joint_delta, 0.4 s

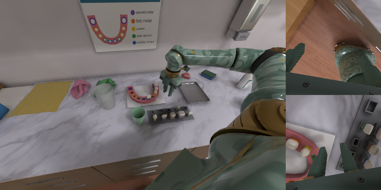R joints 99 83 -96 115 -124 99 -88, 411 -424 98, 1 0 -100, -100 1 -1, 27. L joints 62 71 -62 121 109 -107 82, 406 336 56, 0 0 -100, 0 -100 0, 110. Torso joints 270. Base. Head -38 45. Camera 158 -50 507, 56 -43 -71, -61 -79 0

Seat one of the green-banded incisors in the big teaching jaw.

R484585508581492500662500 E501500
